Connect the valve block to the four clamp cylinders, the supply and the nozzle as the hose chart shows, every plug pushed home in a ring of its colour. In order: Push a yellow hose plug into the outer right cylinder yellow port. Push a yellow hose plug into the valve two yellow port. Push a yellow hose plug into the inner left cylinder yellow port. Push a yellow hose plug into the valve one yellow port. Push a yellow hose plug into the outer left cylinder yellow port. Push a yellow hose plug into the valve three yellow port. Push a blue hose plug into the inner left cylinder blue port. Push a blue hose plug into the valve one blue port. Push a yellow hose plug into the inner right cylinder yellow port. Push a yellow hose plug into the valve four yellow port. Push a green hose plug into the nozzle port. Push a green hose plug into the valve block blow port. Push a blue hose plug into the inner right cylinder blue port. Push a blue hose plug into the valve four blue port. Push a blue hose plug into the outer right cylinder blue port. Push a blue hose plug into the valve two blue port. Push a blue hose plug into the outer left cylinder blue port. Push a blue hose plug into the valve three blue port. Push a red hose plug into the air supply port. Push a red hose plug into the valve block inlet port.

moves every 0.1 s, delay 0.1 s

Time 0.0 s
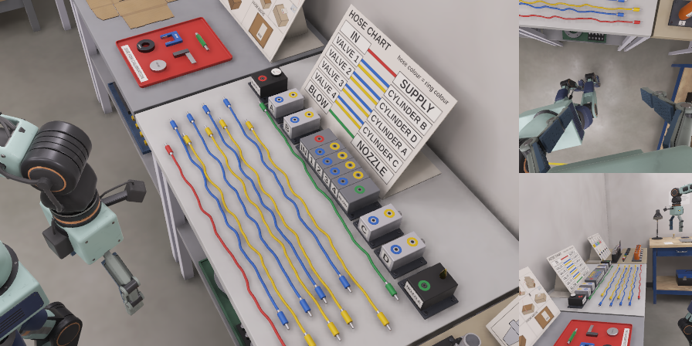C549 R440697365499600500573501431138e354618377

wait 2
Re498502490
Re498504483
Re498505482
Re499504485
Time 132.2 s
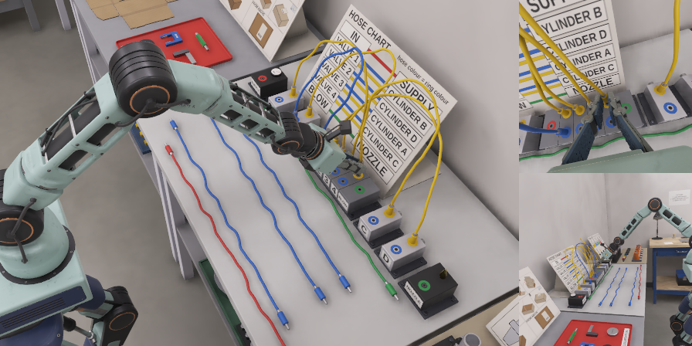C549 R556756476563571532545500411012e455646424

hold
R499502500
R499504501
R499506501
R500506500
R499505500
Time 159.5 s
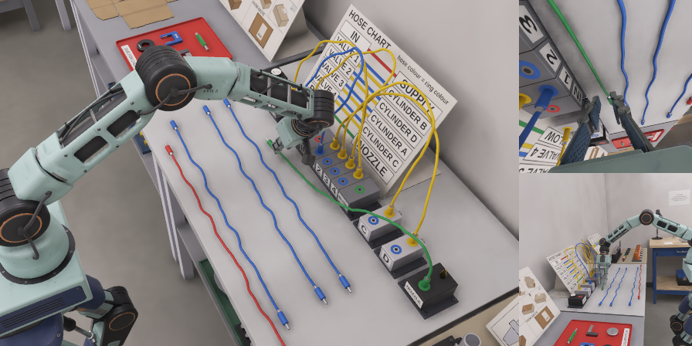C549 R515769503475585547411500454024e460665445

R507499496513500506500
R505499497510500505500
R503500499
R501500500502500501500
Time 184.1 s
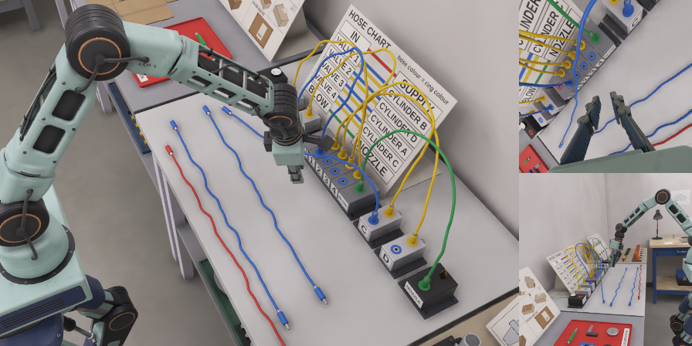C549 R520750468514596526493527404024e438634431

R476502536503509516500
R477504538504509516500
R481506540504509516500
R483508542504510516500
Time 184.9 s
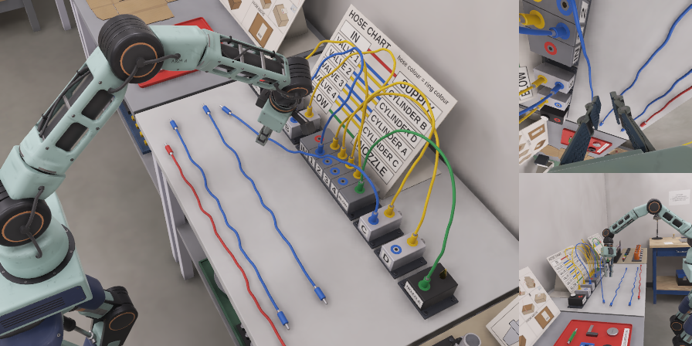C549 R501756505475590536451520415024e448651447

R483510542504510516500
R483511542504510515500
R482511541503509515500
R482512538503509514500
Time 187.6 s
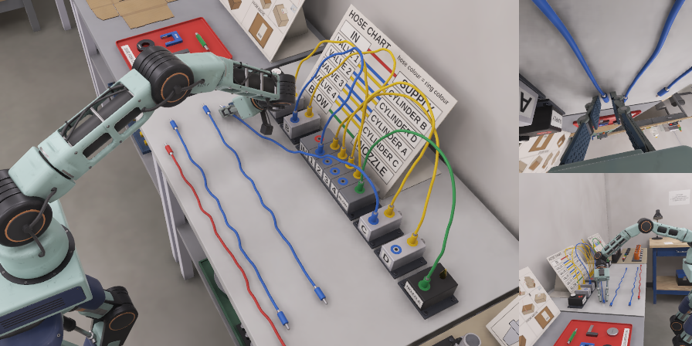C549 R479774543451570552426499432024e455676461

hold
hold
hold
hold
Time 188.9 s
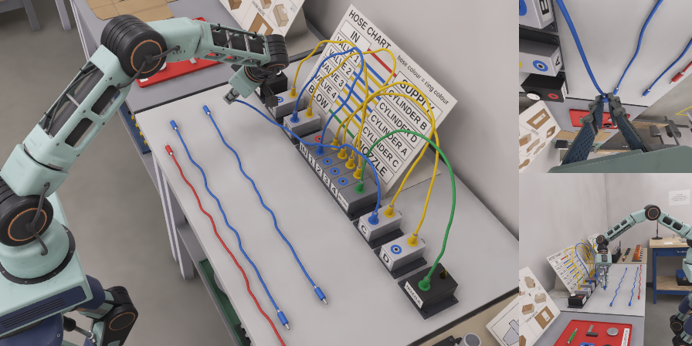C549 R482753534465584542440515421012e445657458

R510459468496491486500
R510459468497490486500
R511458467497490485500
R510459467496491485500
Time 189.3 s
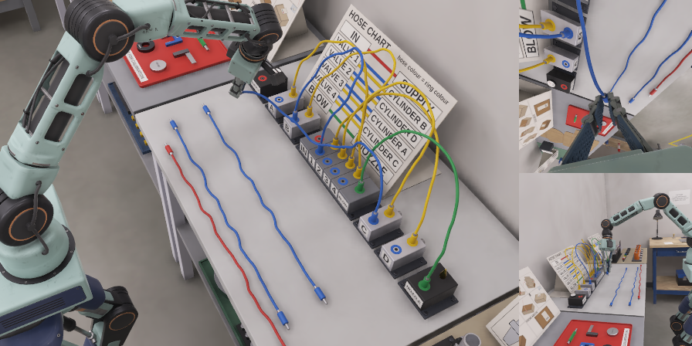C549 R487735520480592535457524413012e434641450

R509459468496491485500
R509460468496491486500
R510459467496491486500
R510459467497491485500
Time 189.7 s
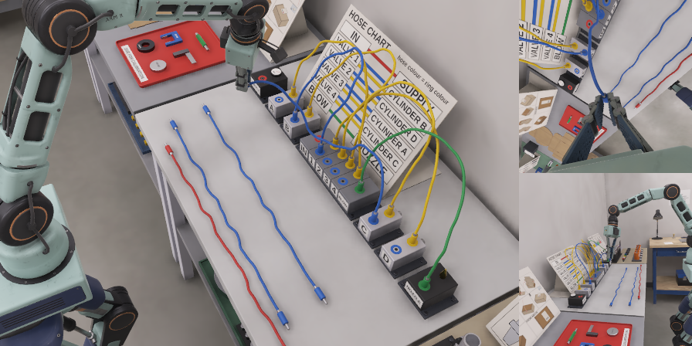C549 R491717506497596529475527407012e423630440

R510461467497491485500
R512466468496491485500
R516474468496491485500
R521487469497491485500
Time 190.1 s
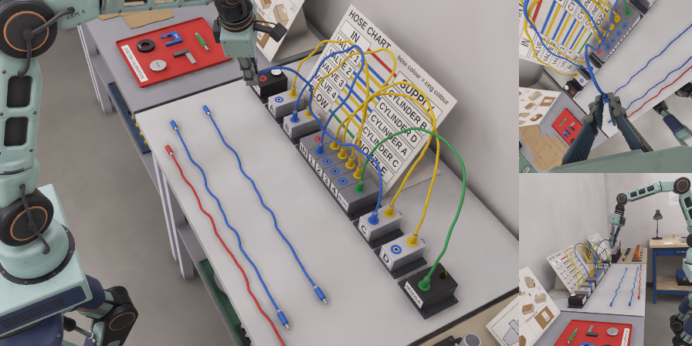C549 R496701492515595526494527404012e413622429

R526497468497490484500
R529506469497490484500
R531510469497491484500
R531512470497491484500
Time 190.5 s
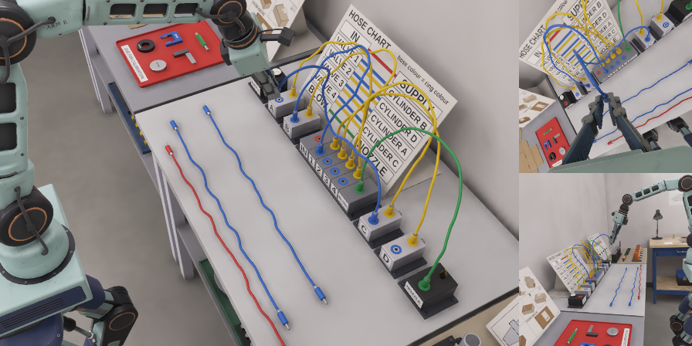C549 R508701479533591526515522404012e408619422

R530514473497491484500
R528521481497493486500
R527529488498494489500
R525537496498495491500
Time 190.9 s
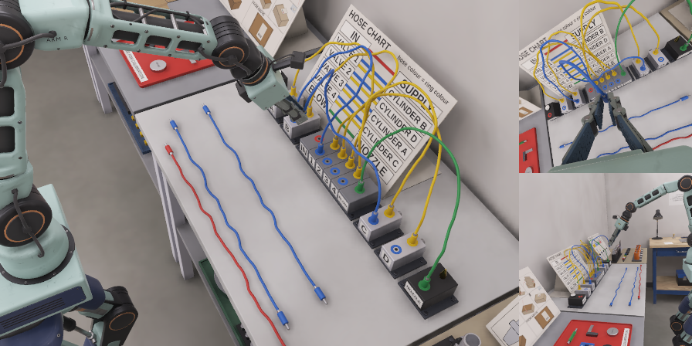C549 R520709468548583528531514406012e409619419

R524542500499496493500
R522543503499497493500
R522543503499496493500
R523543503499496493500
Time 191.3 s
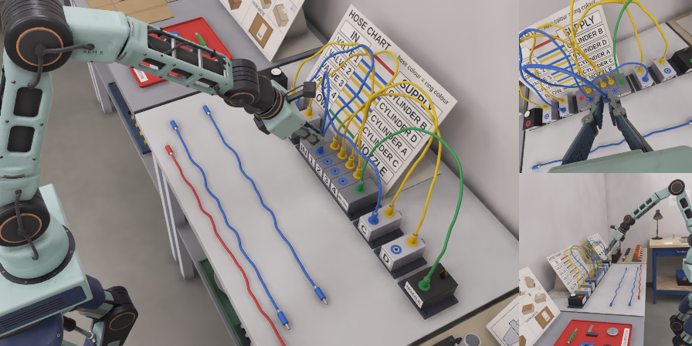C549 R531727468555578529538507408012e421623423

R523543502500496494500
R522541503500496494500
R521538504500497494500
R518534505500498496500
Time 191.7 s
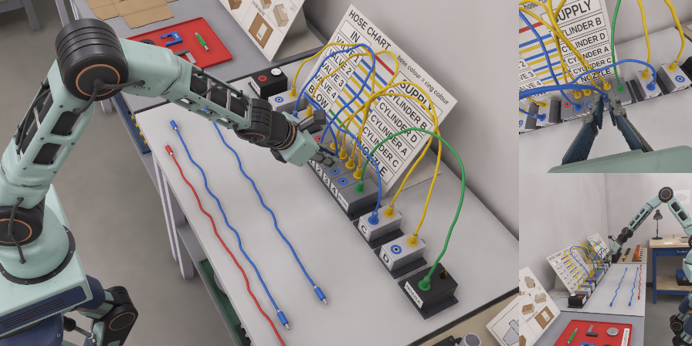C549 R540745469561573531544502410012e439632417

R514527505500499498500
R509517504
R505510503
R502504502
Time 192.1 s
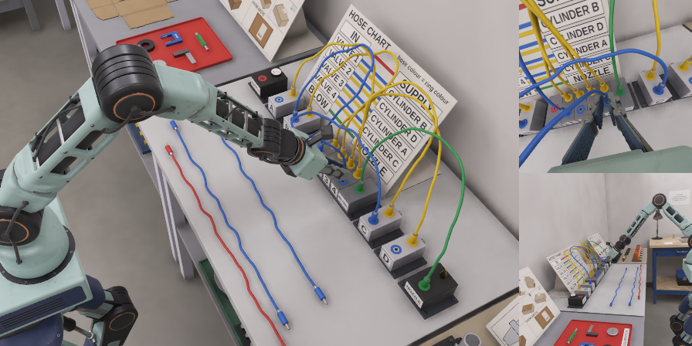C549 R546755471562571532546500411012e451641415

hold
hold
hold
hold
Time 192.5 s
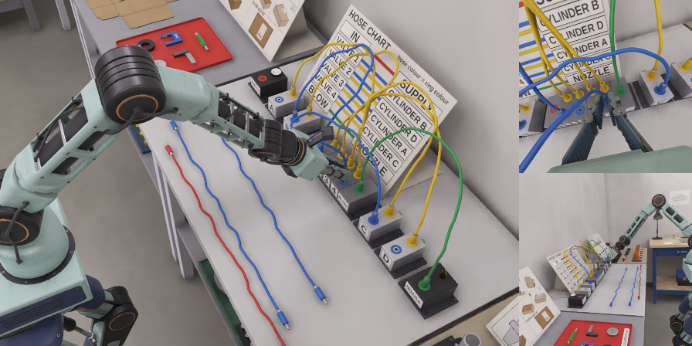C549 R546756471562571532545500411012e452642415

hold
hold
hold
hold
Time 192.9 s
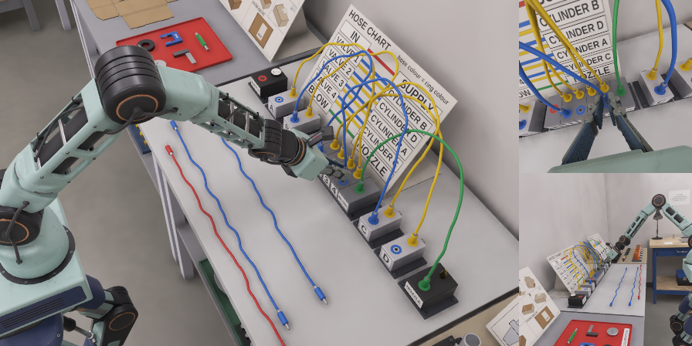C549 R546756471562571532545500411012e452642415

R500502500
R499505500
R500506500
R500505500
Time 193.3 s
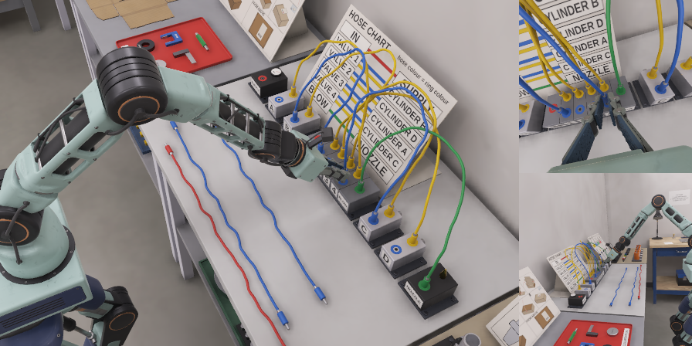C549 R546757471562571532545500411012e453642415

R499505500
R499506500
R499507500500500500500
R499507500e506505493
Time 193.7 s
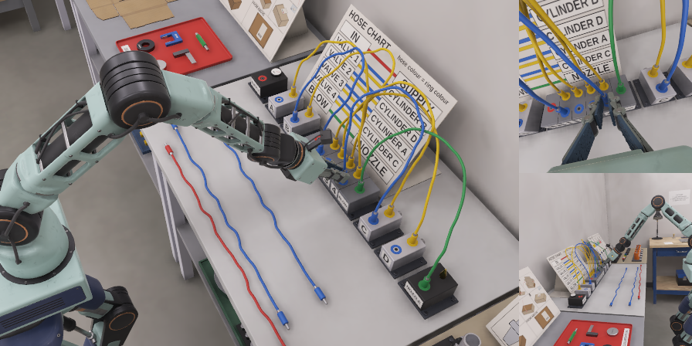C549 R546759471563571532545500411012e454643414

R500507500e505504494
Re503503498
hold
hold
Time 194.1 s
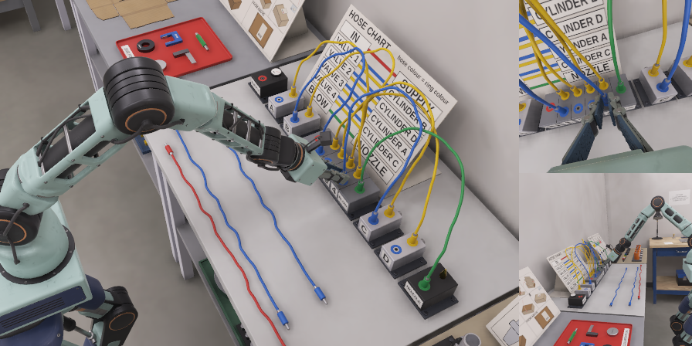C549 R546759471563571532546500411012e455645412

R499508500499500502500
R499513499499500503500
R498515499499500504500
R498517499
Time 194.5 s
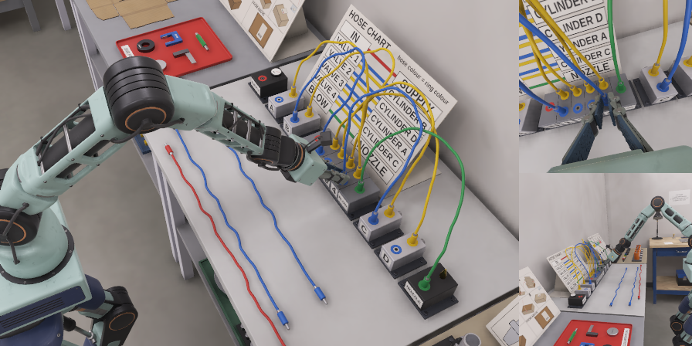C549 R546760471563571532546500411012e456645413

R497517499499500503500
R497512499500500501500
R498507499500500501500
R499501500
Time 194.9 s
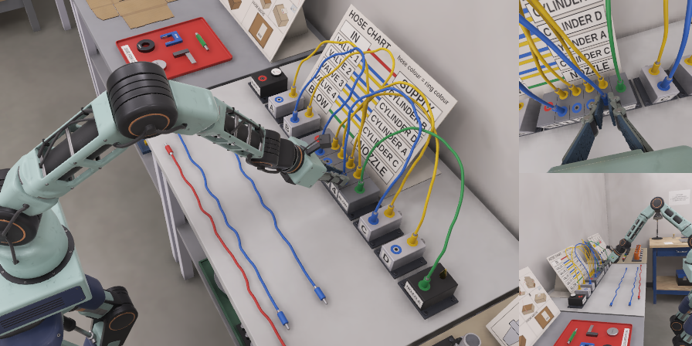C549 R546761471564570533546500411012e457646411

R500499500
R500498500500500500500
hold
R500497500
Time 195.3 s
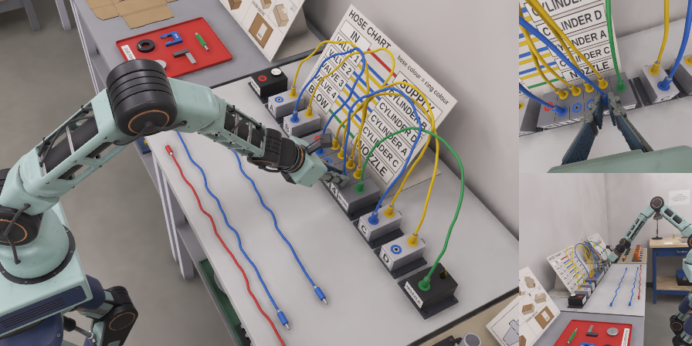C549 R546761471563571532545501411012e456646412

hold
hold
R500497500500500499512
hold
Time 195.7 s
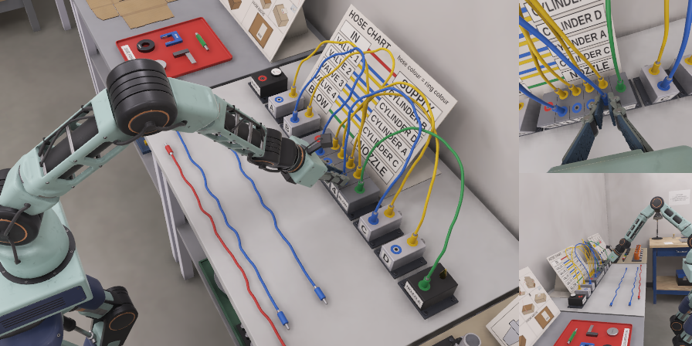C549 R546761471563571532545501411012e456645412

hold
hold
R495500498500499501500
R486495494499499501500
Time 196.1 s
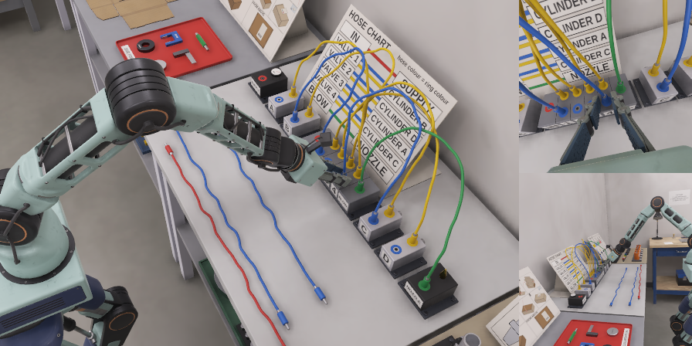C549 R545760471563571533546500411024e455645412

R478490489497498501500
R473485487493495502500
R473485486489492504500
R476486487487490505500
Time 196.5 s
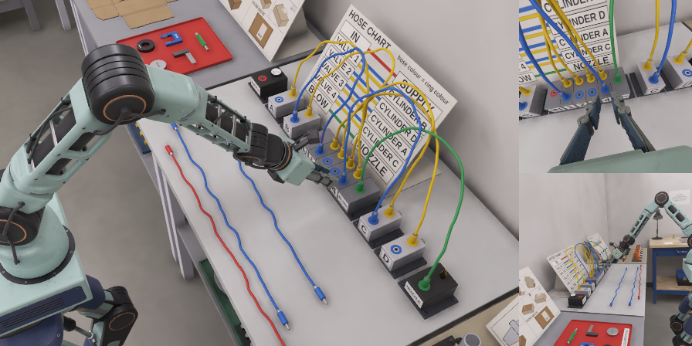C549 R536755466559574531551495414024e449638411

R483489487486490505500
R490493485485490505500
R495496486484489505500
R498498485484489506500
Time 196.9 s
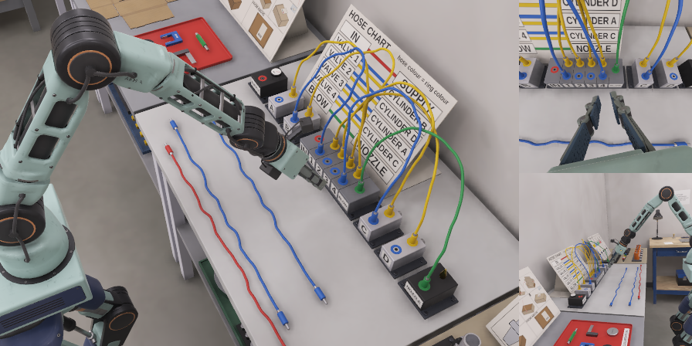C549 R530751460550584523564482426024e437631422

R499498485485490505500
R499499485485490505500
R499500486484490505500
R499500486485490505500
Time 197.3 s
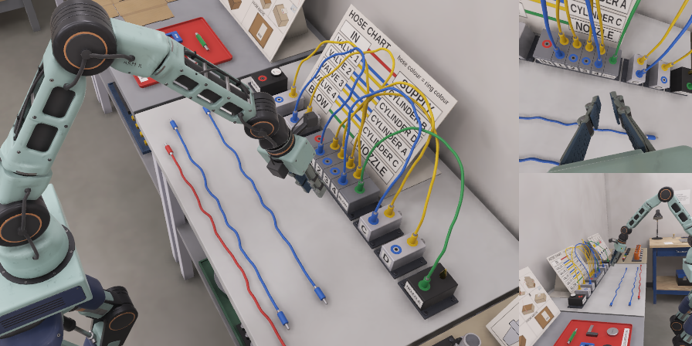C549 R529750453540591511577473442024e434631431

R499499486485489505500
R498500485485489505500
R498501487485490504500
R498501486485490504500
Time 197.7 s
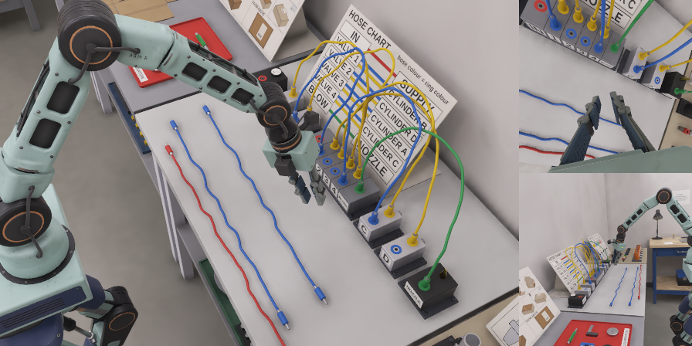C549 R528750447533594496587468463024e434633436

R497503486485489505500
R497504485485489505500
R497507485485490505500
R498508485485490504500
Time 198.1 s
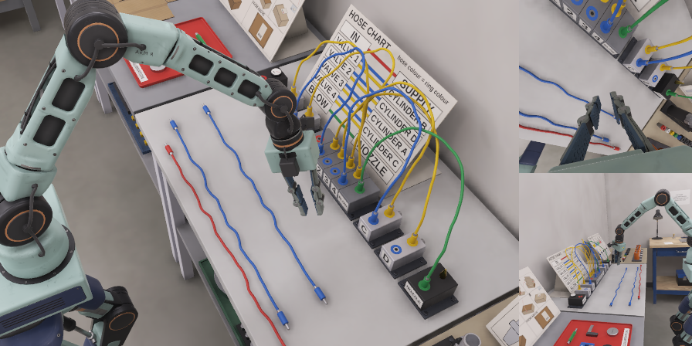C549 R527751441528594480594469485024e435636441

R497509485485490504500
R496509484485490505500
R496509485486489505500
R497509484486489505500
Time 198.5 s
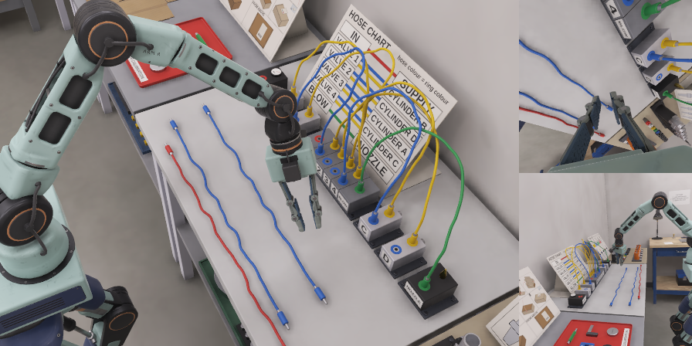C549 R526755434526589464596474507024e437640446

R496510484485490504500
R496510484485490504500
R496510484485490505500
R498511483486490505500
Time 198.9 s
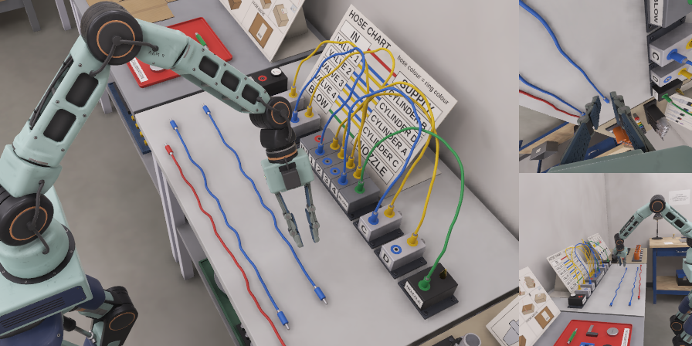C549 R524759427527582449595485527024e438645452

R500514483487490504500
R502516482488491503500
R504515484491494503500
R504512489494496502500
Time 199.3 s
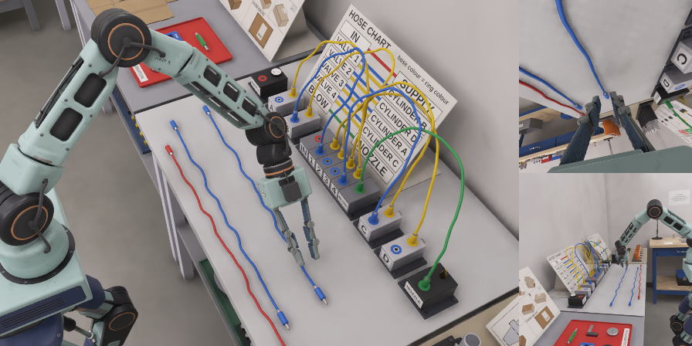C549 R525766418530572438591498542024e441654460

R503507493
R501503497499499500500
R500500499
hold
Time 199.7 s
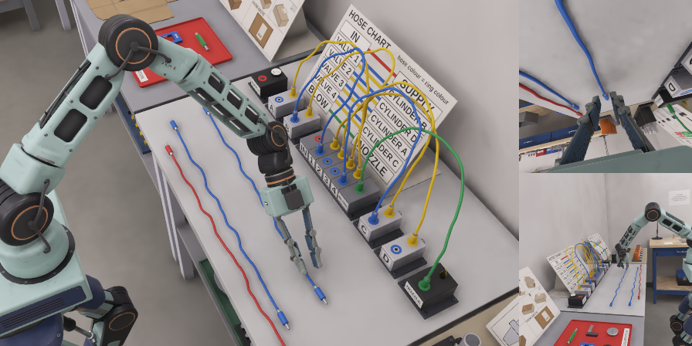C549 R526768416531571437590500544024e442656461

hold
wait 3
R504502490500499500500
R509505479500498500500
R511507474500498501500
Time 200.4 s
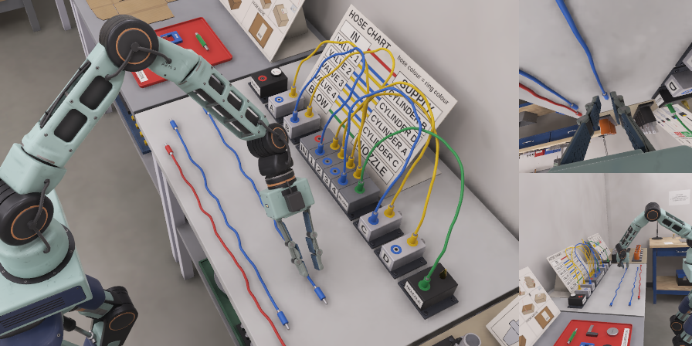C549 R527769414532571437589500545024e442656460

R510508478500498501500
R506510486500498500500
R503512494
R501510499
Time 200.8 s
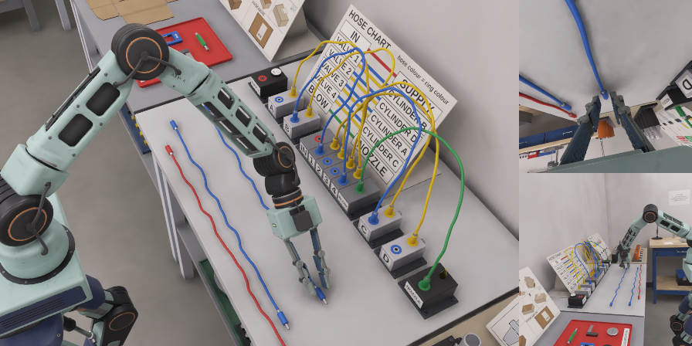C549 R530773406533571438588501547024e447659458

R500507500
hold
hold
R500504500500500500490
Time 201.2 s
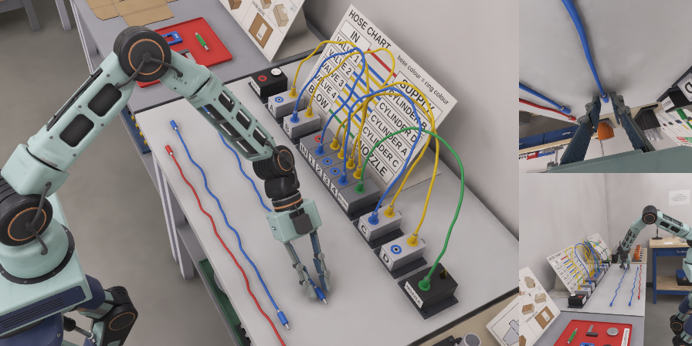C549 R530774406533571437588501548024e448661458

R500504500500500500490
R500504500500500500490
R501504500501500500481
hold
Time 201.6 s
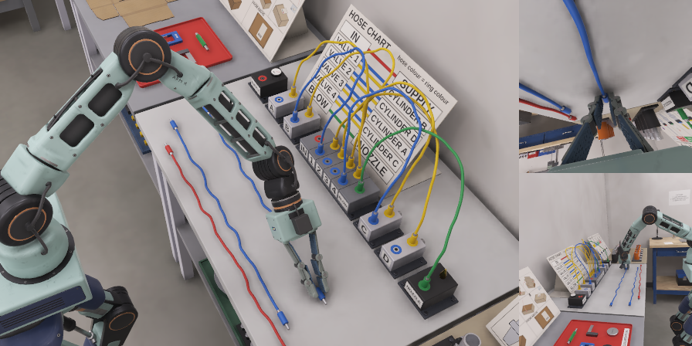C549 R530774405533570437588501547013e448661459

hold
hold
hold
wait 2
R501491500505503499500
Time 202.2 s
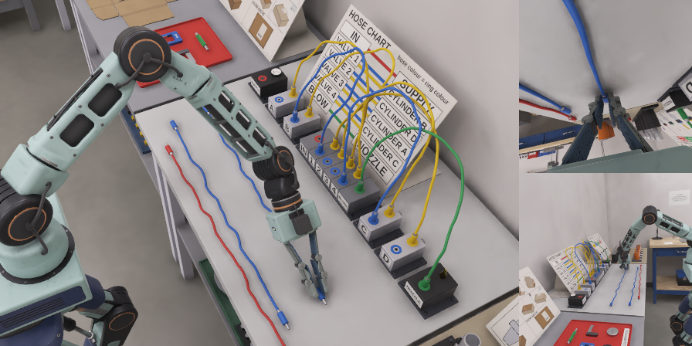C549 R530774405533570437588500547012e448661459

R502479500510506498500
R504473499513509497500
R506476501514511496500
R508482503514511496500
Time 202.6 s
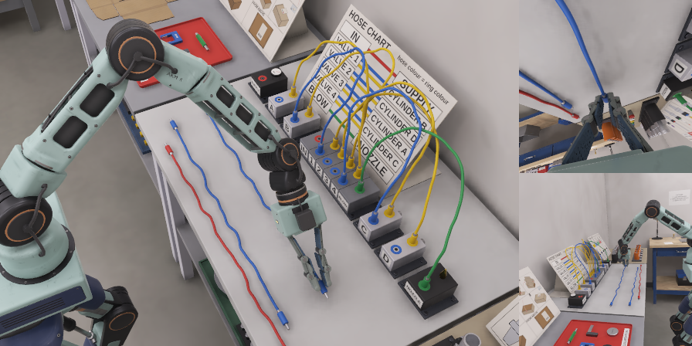C549 R532766405530578445592490537012e447652451

R508486503514511496500
R509487502514510495500
R510487502515510495500
R509488503515510496500
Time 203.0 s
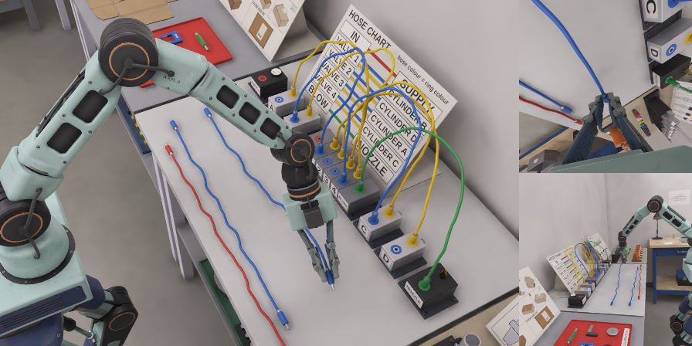C549 R535760407528586458596478518012e447645439

R509488503515511496500
R508489503515511495500
R509488502515511495500
R509488502514510496500
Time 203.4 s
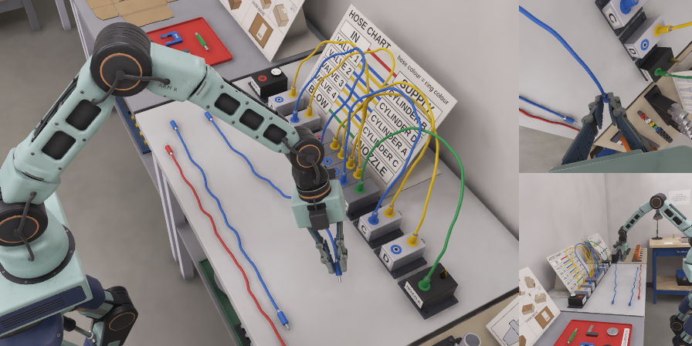C549 R540754409528593475595469493012e447640427

R508489502514510496500
R508490503515511495500
R509491503515511495500
R510494503515510495500
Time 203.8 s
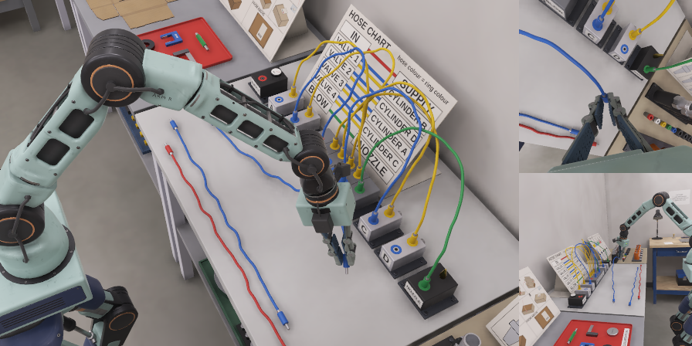C549 R543750410531594489591467474012e447637420

R511496503515510495500
R511498504515511496500
R511499505515511496500
R511500505515510495500
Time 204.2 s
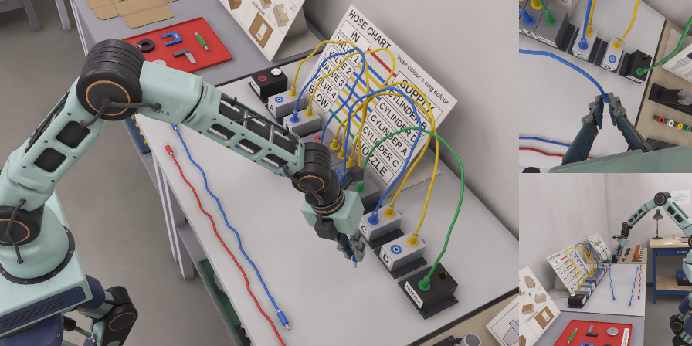C549 R548748412537593504582470452012e447637413

R510500504514510495500
R510501505515511495500
R510501506515511495500
R510501505515510495500
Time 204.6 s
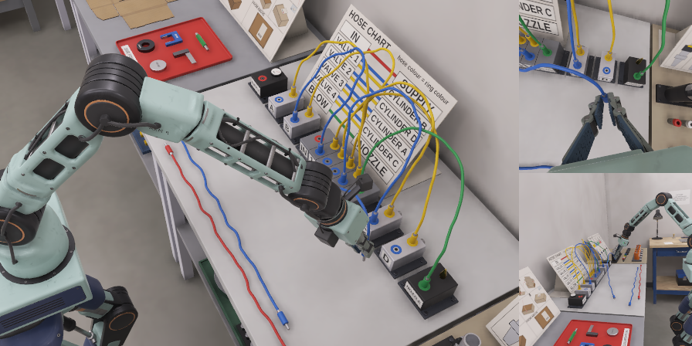C549 R553749414545588517571477433012e448637405

R511501505515510495500
R514503506515510495500
R517506508515510496500
R522509510514510496500
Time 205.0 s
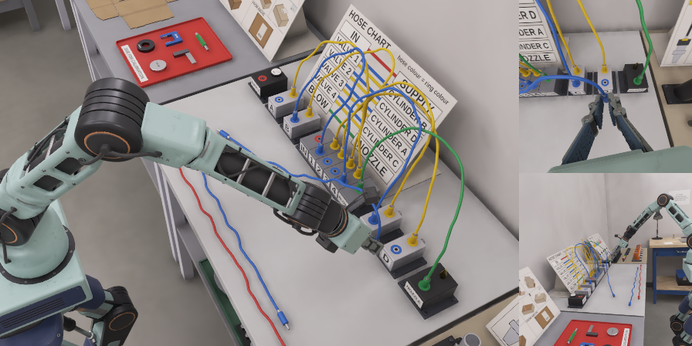C549 R558750417554580527558488419012e450640395

R526511512513510495500
R524511511510507496500
R520509509506504498500
R514506507503502499500
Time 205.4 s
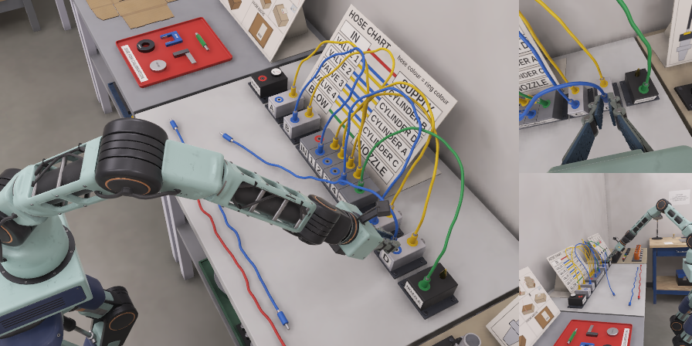C549 R568754421562572533547500412012e456649385

R507504505
hold
R501500500
hold
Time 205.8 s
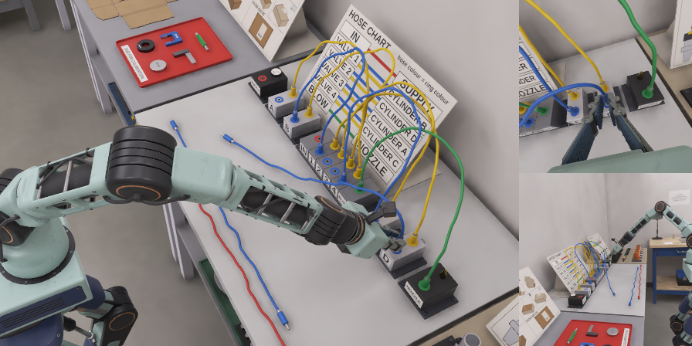C549 R571756423562571533546501411012e459652385

hold
hold
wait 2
R499503500
R499505500
